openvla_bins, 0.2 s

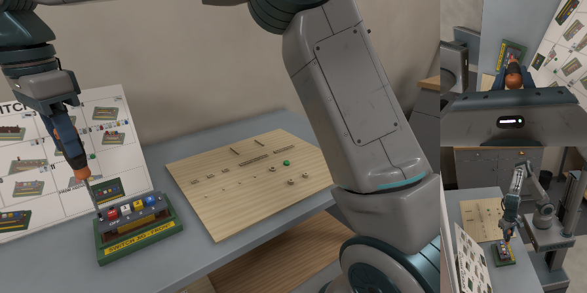R -252 -2 387, 6 86 51, -79 -27 55, 31. Camera 1270, -4 -87 -49

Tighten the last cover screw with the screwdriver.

130 128 127 125 53 86 50
